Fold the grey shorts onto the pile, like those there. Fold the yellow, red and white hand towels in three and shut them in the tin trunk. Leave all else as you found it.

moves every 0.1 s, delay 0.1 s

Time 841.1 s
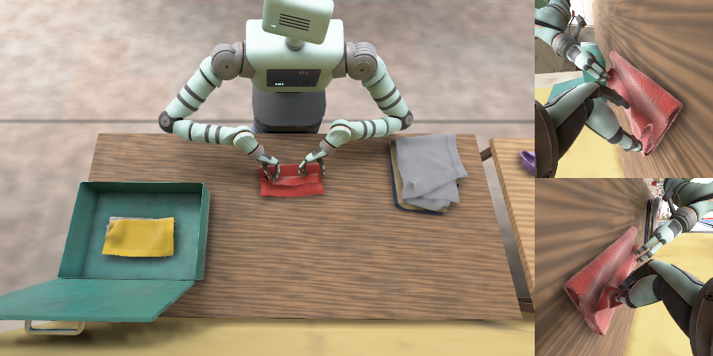C570 R500773348504575434600500505000t511535604i515548603m501545606e405739393 L541772351504575434600500506062t505503604i518440605m504418605e630754403

Rt498484501i503512502m502509500
Rt496476502
Rt494470502m501511500
Rt495473500m501512501
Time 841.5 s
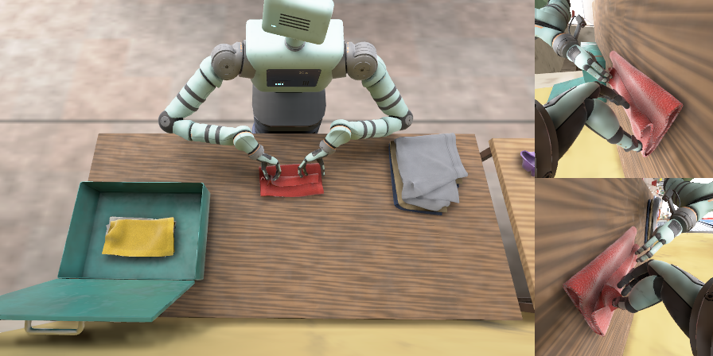C570 R500773348504575434600500505027t508516606i518559605m503554606e405739393 L541772351504575434600500506063t505503604i518440605m504417605e630754403

Rt496480498m500513501
Rt498488498m500513501
Rm500513500
Rm500513499
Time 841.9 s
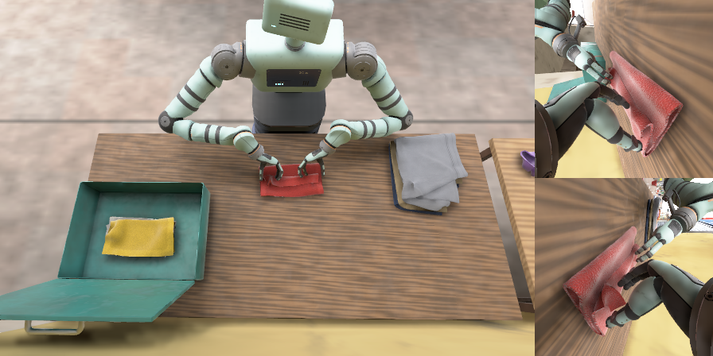C570 R500773348504575434600500505054t505498604i518560605m504569607e405739393 L541772351504575434600500506063t505503604i518440605m504417605e630754403

Rm500513498
hold
Rm500506499
R500498502501500500500 L500498502501500500500
